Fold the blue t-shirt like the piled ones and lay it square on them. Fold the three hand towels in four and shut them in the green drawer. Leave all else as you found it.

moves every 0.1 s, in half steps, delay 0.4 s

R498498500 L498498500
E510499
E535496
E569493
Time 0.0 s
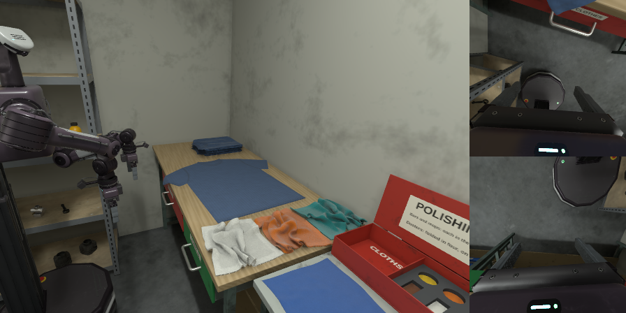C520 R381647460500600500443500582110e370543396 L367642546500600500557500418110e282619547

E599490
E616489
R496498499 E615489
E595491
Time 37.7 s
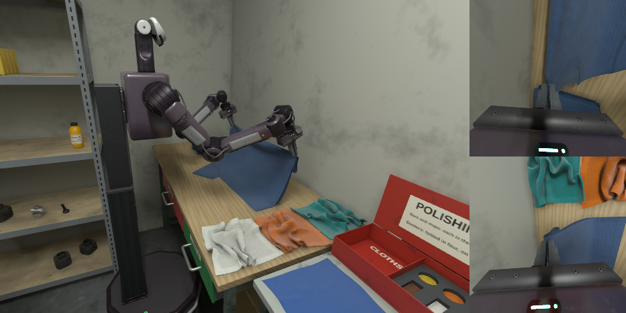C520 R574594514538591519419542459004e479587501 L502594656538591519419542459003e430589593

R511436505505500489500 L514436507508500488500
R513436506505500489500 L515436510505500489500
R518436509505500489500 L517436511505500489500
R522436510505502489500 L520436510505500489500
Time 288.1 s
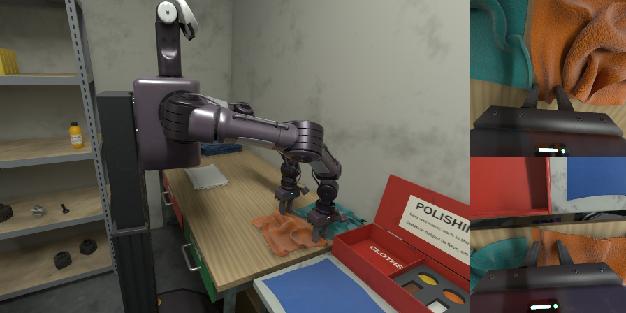C520 R587656440500600500410500456034e544544395 L562656485499600500416499446033e509551521

hold
R498506501500500500496 L498508501501500498495
hold
hold
hold
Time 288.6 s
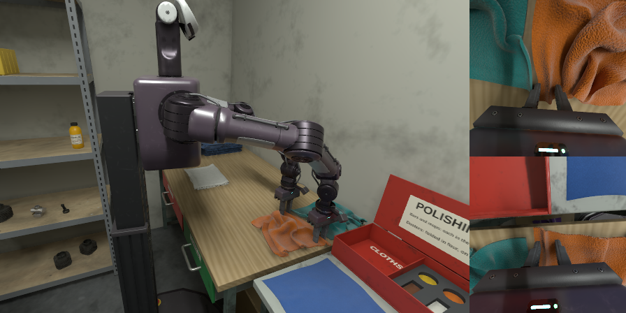C520 R587656440500600500410500456028e545544395 L562656485500600499416499446029e509551521

R496506499500500500495 L498506501500500500496
hold
hold
hold
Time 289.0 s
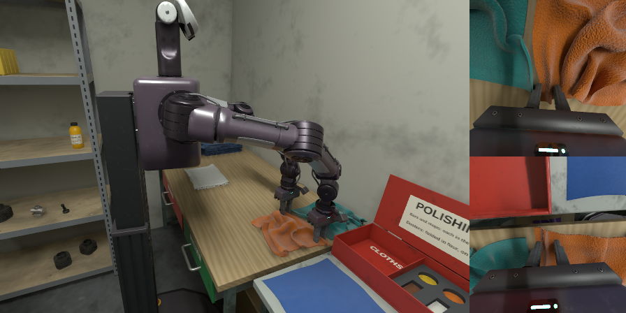C520 R587656440500600500410500456025e544544395 L563656485500600499416500446024e509551521

R496506499500500500496 L497508503500500500495
hold
R498508501
hold
R496506499500500500494 L498506501502498501494
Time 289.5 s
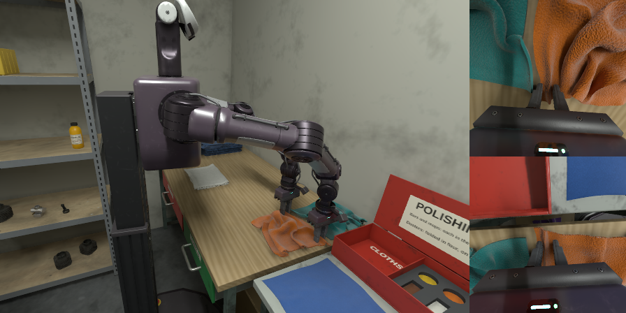C520 R587656440500600500410500456020e545544395 L563656485500600499415500447021e509551521

L498508501
hold
hold
R496508501500500500496 L497506503501500498497
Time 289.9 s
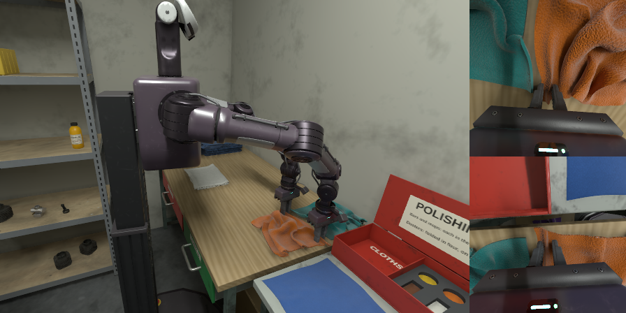C520 R587656440500600500410500456017e544545395 L563656485500600499415499447016e509551521

hold
R496506501 L497508503500500500500
hold
R496508499499500502497 L497508503500500500497
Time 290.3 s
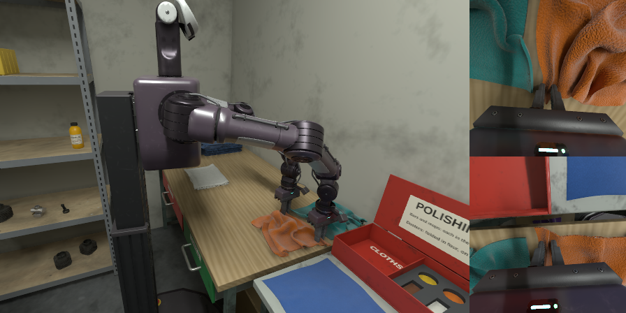C520 R587656440501600500410501456012e545544395 L563656485499600500416499446012e509551521

hold
hold
hold
hold
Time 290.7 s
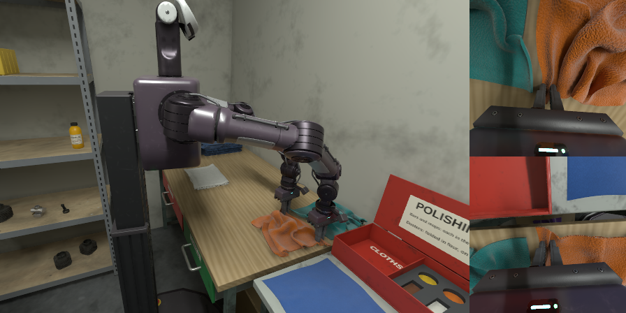C520 R587656440501600501410501456009e545544395 L562656485500600500416500446008e509551521

R494508498498500499490 L497506503500500500490
hold
L498508501
hold
hold
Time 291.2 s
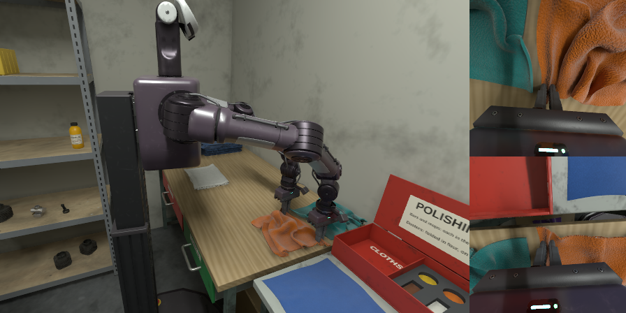C520 R587656440500600500410500456004e544545395 L562656485500600499416500446004e509551521

R494506500
hold
R494508500
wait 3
R494506498 L495506503
R494504498 L495504503
R492500498 L496500501500502500500
R490494497500498500500 L493494502
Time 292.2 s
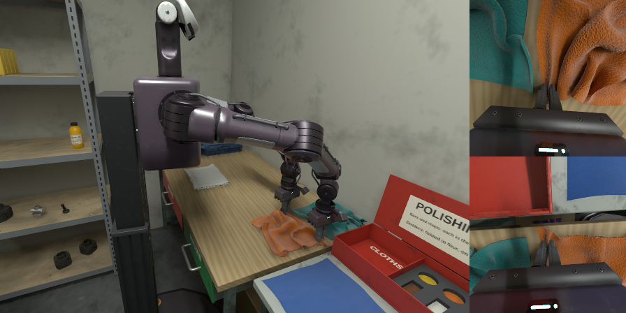C520 R587656441501600500410501456004e544545395 L563656485500600499416499446004e509551521

R490486499 L491486502500502500500
R488478499 L492476500501504498500
R488470499 L490470499501506498500
R488466499500498500500 L489468501500506500500
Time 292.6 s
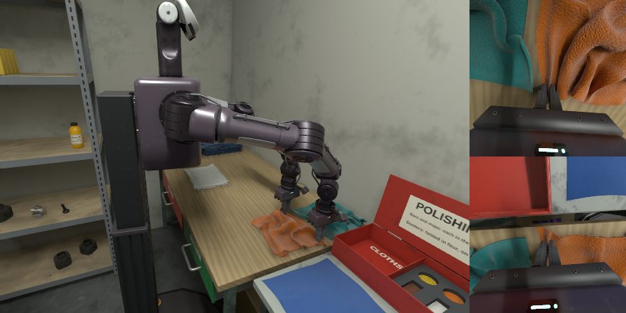C520 R587656440500600500410500456004e545544395 L562656485500600499415499447004e509550522

R486464498 L489464501502506501500
R484460498 L487460501502506501500
R484458499502498501500 L487458501500506500500
R482454499 L487454503500506500500
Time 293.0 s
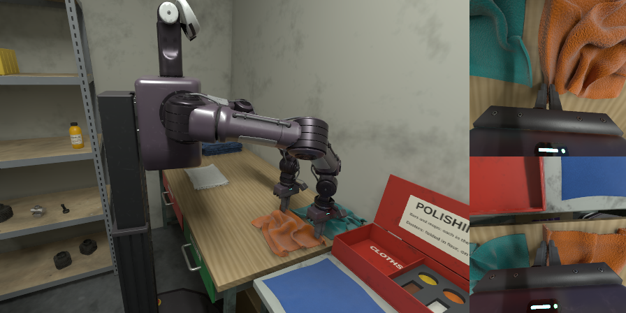C520 R585651440500600500411500455004e545541391 L561651484500600500414500450004e508548525

R480450498499502502500 L483450501
R478446498 L481448501500504500500e498466514
R475442499500504500500 L479444500500506500500
R471438498500504500500e495466482 L479438502500506500500e497446512
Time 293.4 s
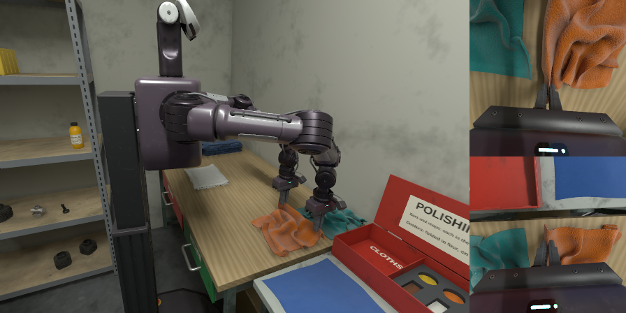C520 R582643439500600501411500454004e545536386 L559642485500600500412501453004e508543528

R470434498500504500500e494462486 L477434502e495432509
R469434500500504500500 L474432503499504502500e491436510
R468432501500504500500 L476432504499506502500e487436511
R470430502500504500500e491454493 L477432506500506500500e485442508
